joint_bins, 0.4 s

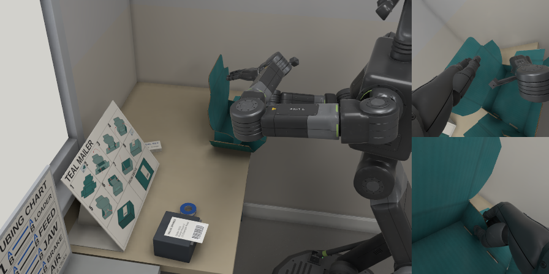R joints 17 21 -27 91 -26 -73 87, 535 -303 851, 38 -9 -92, 57 -76 31, 0, tips 24 51 119, 23 62 127, 3 51 125, -12 48 121, -28 50 109. L joints 79 11 -86 104 38 -72 66, 446 -120 1058, 16 -10 -98, -84 51 -19, 30, tips 55 -104 74, 27 -144 97, 5 -153 102, -18 -143 100, -39 -121 88. Torso joints 387. Base. Camera 19 1269 1901, 32 -74 -59, -92 -40 1

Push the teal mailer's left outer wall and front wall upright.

128 128 128 128 128 128 128 0 128 128 128 128 128 128 128 128 128 128 128 128 128 128 128 112 168 121 192 104 105 153 79 128 128 128 128 128 128 128 128 128 128 127 127 128 130 130 128 128 128 128
